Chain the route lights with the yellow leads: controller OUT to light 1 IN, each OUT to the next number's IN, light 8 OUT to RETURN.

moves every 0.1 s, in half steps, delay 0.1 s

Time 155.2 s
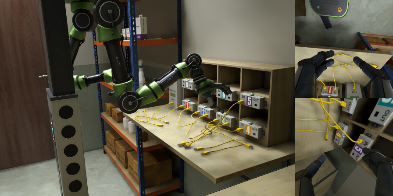C513 R584577541578562508547433557091t500445645i512553647m488553647e473566527 L460603644525596512458500591046t500532645i512468646m488469646e367556625

R484536475571582512500
R488540474571582512500
R489544476571582512500
R489544476571582512500
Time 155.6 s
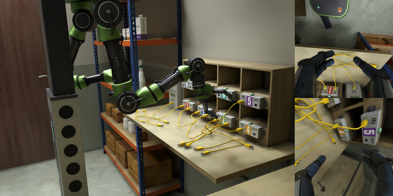C513 R582582537576565497565424505091t500445645i512553647m488553647e473566526 L460603644525596512458500591046t500532645i512468646m488469646e367556625

R492544476571582512500
R493544478569582516500
R497542480567582520500
R503540483563582525500
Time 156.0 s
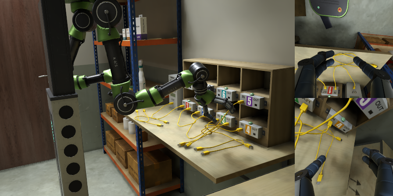C513 R580591532567574490554443438091t500445645i512553647m488553647e471567524 L460603644525596512458500591046t500532645i512468646m488469646e367556625

R509538486558584532500
R517536490552584541500
R524534495547584547500
R527532500541586552500
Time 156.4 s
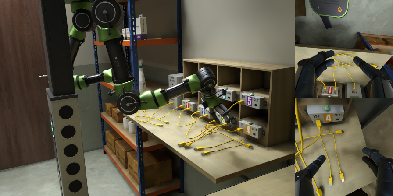C513 R582598530545589489521478405091t500445645i512553647m488553647e475566523 L460603644525596512458500591046t500532645i512468646m488469646e367556625

R530532503533586555500
R531530502525590554500
R532532503520592550500
R534532505515598541500
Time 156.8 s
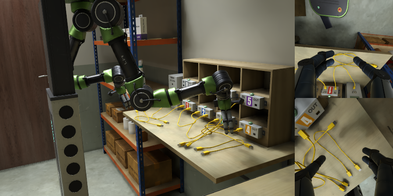C513 R587604530510599494473497404091t500445645i512553647m488553647e490562522 L460603644525596512458500591046t500532645i512468646m488469646e367556625

R535536507511600532500
R540540510507600520500
R545544514504592509500
R549542519501570502500
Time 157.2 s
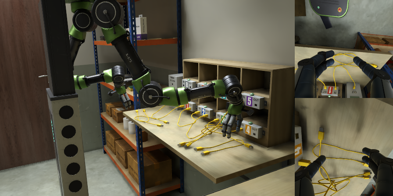C513 R593611531489599502425493435091t500445645i512553647m488553647e499559522 L460603644525596512458500591046t500532645i512468646m488469646e367556626

R547538520499546498500
R532526516499524498500
hold
hold
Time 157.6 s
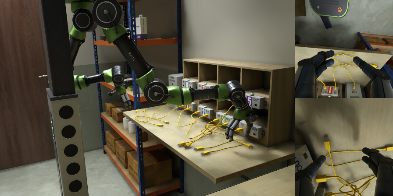C513 R601618535489599505410492458091t500445645i512553647m488553647e504556524 L460603644525596512458500591046t500532645i512468646m488469646e367556626

hold
hold
hold
R500498500
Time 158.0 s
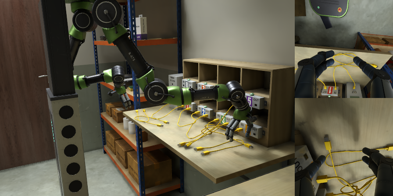C513 R601618535490599505410493458091t500445645i512553647m488553647e504556524 L460603644525596512458500591046t500532645i512468646m488469646e367555626

hold
hold
hold
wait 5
R501508502
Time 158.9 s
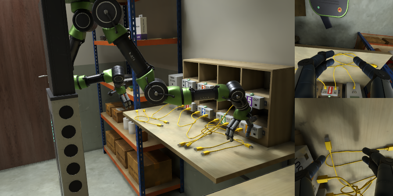C513 R601618535490599505410493458091t500445645i512553647m488553647e504556524 L460603644525596512458500591046t500532645i512468646m488469646e367556626

R502520503
R506528505498500501500
R505532504
R505530504
